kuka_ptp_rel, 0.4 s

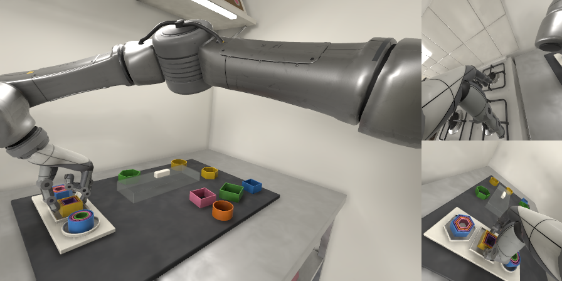R joints 93 43 -107 53 -87 99 -41, 703 -330 50, 2 0 -100, -43 -90 -1, 23, tips 14 23 134, 17 76 136, 7 49 68, -11 46 60. L joints 86 35 -57 105 58 -100 80, 674 0 254, 0 0 -100, -100 0 0, 104, tips 9 10 133, 25 -112 135, 7 -113 135, -11 -113 131. Torso joints 671. Base. Camera 291 8 320, 27 -93 -23, -95 -30 9

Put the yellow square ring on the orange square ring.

R: PTP_REL {A1 0.70, A2 0.41, A3 0.10, A4 0.32, A5 0.10, A6 0.62, A7 -0.22}
R: GRIP(32.1)
R: SET_thumb({thumb_x -1.4, thumb_y -7.4, thumb_z -0.2})
R: SET_index({index_x -0.1, index_y 7.9, index_z 0.1})
R: SET_middle({middle_x 0.0, middle_y -0.4, middle_z 5.8})
R: SET_ring({ring_x 0.0, ring_y -1.2, ring_z 4.4})
L: PTP_REL {A1 0.00, A2 0.02, A3 0.01, A4 0.05, A5 0.00, A6 -0.02, A7 0.02}
